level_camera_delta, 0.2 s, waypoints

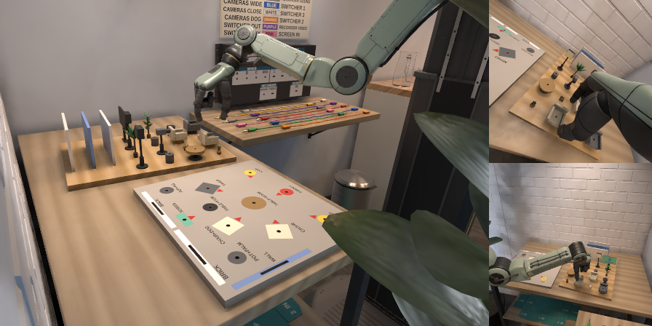R -91 280 1011, -1 100 -1, -88 -1 -48, 39, tips 20 16 149, 19 96 150, 8 52 90, -13 48 80. Base. Camera 397, 2 40 92, 100 -5 0

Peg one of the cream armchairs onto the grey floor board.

R492514491500501501501t500500500i500500500m500501500r500500500
